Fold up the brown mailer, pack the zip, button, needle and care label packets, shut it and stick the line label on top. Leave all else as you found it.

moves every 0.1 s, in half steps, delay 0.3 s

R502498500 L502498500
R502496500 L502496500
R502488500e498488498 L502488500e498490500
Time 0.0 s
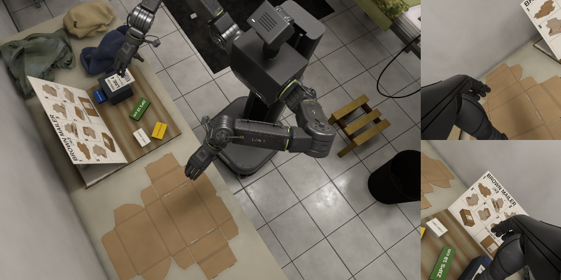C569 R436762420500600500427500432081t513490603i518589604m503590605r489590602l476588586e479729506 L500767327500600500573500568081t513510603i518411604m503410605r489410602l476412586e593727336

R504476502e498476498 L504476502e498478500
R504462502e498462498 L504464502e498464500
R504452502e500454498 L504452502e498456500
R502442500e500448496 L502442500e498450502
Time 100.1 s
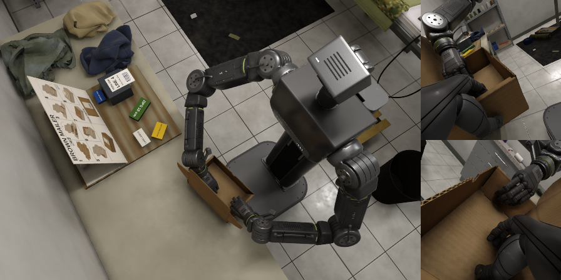C569 R513836323497600501567503425041t513513604i517567605m503566605r489566602l476568591e502772409 L547833302509596526570513429019t515473602i518443605m504442604r490442601l477442592e630789272

Ri501497501 Lt502473487i499518494m500507498
Rm500500501 L498526496
L498518496t502471486m500508498
L498512496
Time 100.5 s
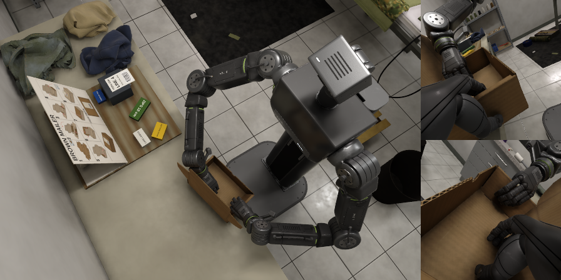C569 R513836323497600501566503425041t513513604i517567605m504567605r489566602l476568591e502772408 L547833302509596527569513429019t516473602i518442605m504441603r490441601l477442592e630789270

L498512496
L498512496
Ri501497501
hold
Rm499500500
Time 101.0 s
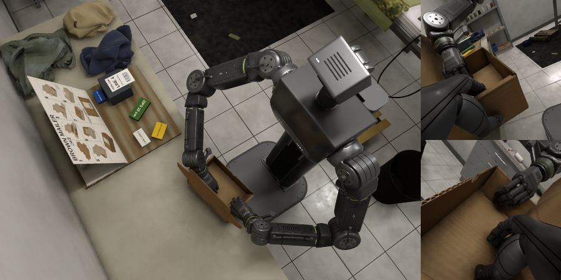C569 R513836323497600501567503425041t513513604i518566606m503566605r489566602l476568591e502772408 L547833302509596527569513429019t515473602i518442605m504441604r490441602l477442592e630789270

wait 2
Ri501497500 L500514498488498501500t501478491i499515496m500506499r500503500
L500514500474496504500t500485495i499510498m500504500r500502500
L500514500465496508500t499490497i500508498m500502500l500502500
Rm501499500 L502514500463496508500t499493498i500506498m500502500r500502500
L500512500474498504500t498496499i500505499m500501500r500501500l500501500
L500512498t498497499
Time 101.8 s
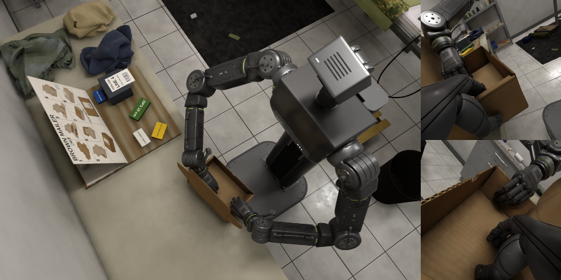C569 R513836323497600501567503425041t513513604i518566605m503566605r489566602l476568591e502772408 L547833302507598518569508428020t515473603i518442605m504441604r490440602l477443592e631788270

Ri501496500 L500510496496498500500t499498500i499504500
Lt499499500m500501500
Lr500501500
Ri500496501 Lt500495499i500506499m500502500
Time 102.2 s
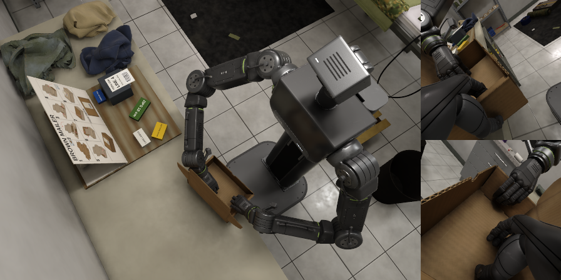C569 R513836323497600501567502425041t513513604i518566605m504566605r489566602l476568591e502772408 L547834302504600504570500429022t514475603i518440605m504440604r490440602l477443592e632788271

Ri500495501 Lt502483494i500512497m500505499r500503499
Lt503471487i499519494m500509498r500505499
Rm499499501 L500504496t504469485i499521493m500510497l500501500
Ri499495501 L500500496t504469485i499522493m500511497l500502500
L500496496t504469484i499522493m500512497r500505499
L498492498i499521493r500505499l500502500
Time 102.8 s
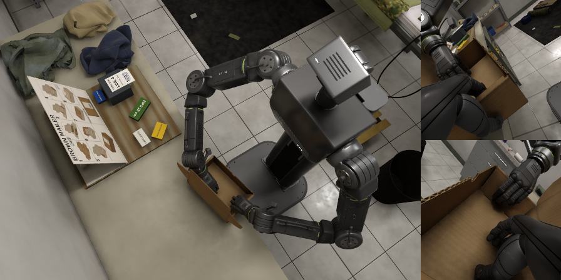C569 R513836323498600501567502425040t513513604i518566605m504566605r489566602l476568591e502772408 L547834302503600504570501429021t514473603i518441605m504440604r490440602l477443592e632788271

Rm500501500 L496490500t504471483i499520493m500510497l500502499
Ri500498500m500502500 L494488504t504473484m500507498r500503500l500502499
Lt504473485i501517494m500507499r500503500l500502500
Ri500499500m500502500 Lt505472484m500507498
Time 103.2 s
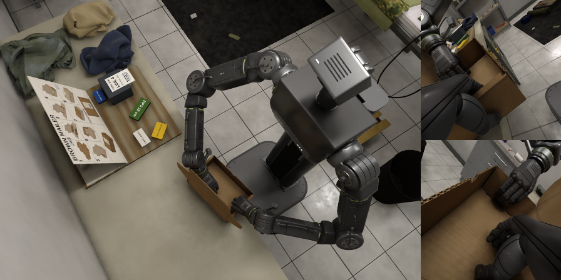C569 R513836323497600501567503426038t513513604i517563606m503564605r489566602l476568591e502772408 L548834301504600504570500429004t514466601i516450603m504449603r490446601l477445592e633788270

Ri500501501 Li500519492m501508497r500503500
Rm500503501 L498492502t504470482i496520492m501509497l500502500
Ri500502501 Lr500503499
Ri500502501m500503501
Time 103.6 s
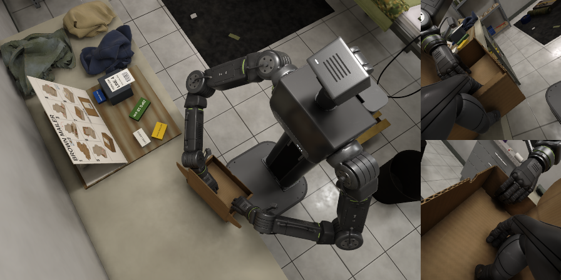C569 R513837323498600502567503426038t513513604i518563605m503564605r489566602l476568591e502772408 L547833301504600504570500429004t516466602i521450605m503449604r490448601l477447592e632788270

Ri500503501m500503501 Lt502468480i493520490r500503499l500502500
Rm500503501
Ri500503501m500504501
Ri500504501 L498496500502500500500t503471483i496519491r501502500l500502500
L496504500514500497500t502474486i497517492m500507497
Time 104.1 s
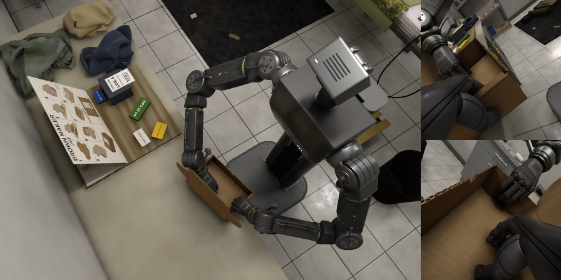C569 R513836323497600502567503426039t513513604i518563605m503565605r489566602l476568591e502772409 L547833301504600504570500429004t516467603i520451605m504450605r489450601l477449592e633788270

Ri499504501 L494514500529500492500t502477488i497515493m500506497r501501500
Ri499504501 L494522500535500490500t502478489i497513494m500505498
Ri499505501 L494528500533502490500t501479490i496512495m500503499l501501500
L494530502522500493500t501480491i498510496
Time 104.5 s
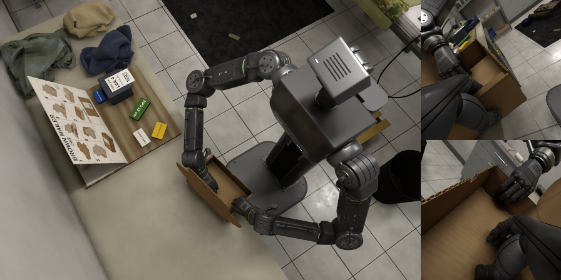C569 R512836323497600501567503426039t513513604i518564605m503566605r489566602l476568591e502772409 L547834301505599512570504429004t516468603i521452605m504451604r490450602l477451592e632788270

Ri500506501 L494528502t500481492m500503499r500501500l500502500
Ri501507501 L496530502t499481492
L496530502
Ri502508501 L496530502
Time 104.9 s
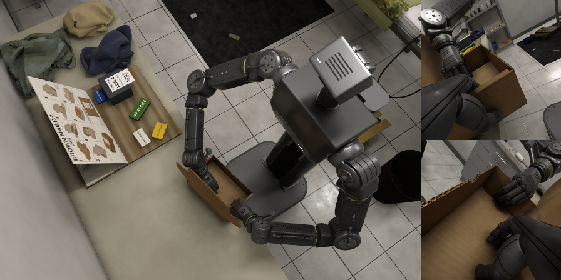C569 R513836323497600501567503425039t513513604i516563605m503566605r489566602l476568591e502772408 L547835302508597525570513429004t516469603i517453604m504452604r490451601l478451592e630788270

L496530502t499481492r500501500l500502499
hold
Ri502508501 L498530502
Ri502509501m500502501
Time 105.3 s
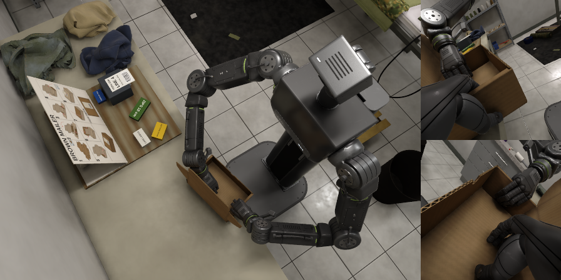C569 R513836323496600501566503425040t513513604i517564605m504567605r489566602l476568591e502772408 L546835302507597524570513429005t516470604i516454604m504453604r490452601l476453591e630789270

L498532500r500501500
Ri503509501m500501501 Ll501500500
Li501507497
Ri503510501 L498528502
L498524502r500501500
Rm499500502 L498514502
L498506502
Ri503511502 L498506502
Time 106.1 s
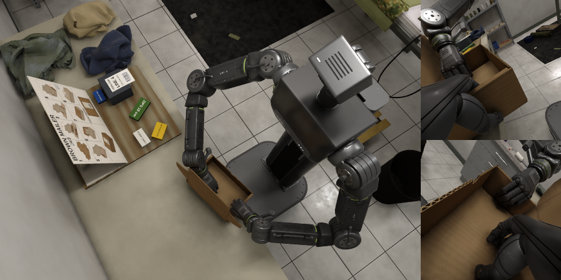C569 R513836323496600501566503425040t513513604i517564605m504567605r489566602l476568591e502772409 L546835302506597523570513429005t516471604i518454604m504453604r490453602l476453591e630789270

Rm499500501 L498506502r500502499
Ri503512501m498500501
Lt500480492
Rm499499501 Lr500501500
